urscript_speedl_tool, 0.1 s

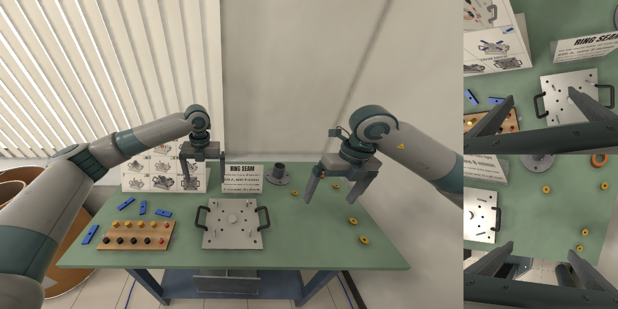R 311 405 320, 0 100 0, 100 0 -1, 128. L -107 444 450, 0 100 0, 100 0 -1, 128. Base. Head 1 35. Camera 757, 0 58 81, 100 0 0

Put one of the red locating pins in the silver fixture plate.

speedl(in_tool([0.000, 0.000, 0.000, 0.00, 0.00, 0.00]), a=5) # right
rq_move(0) # right
speedl(in_tool([0.000, 0.000, 0.000, 0.00, 0.00, 0.00]), a=5) # left
rq_move(0) # left
set_base([0.000, 0.000, 0.00])
set_head([0.00, 0.00])
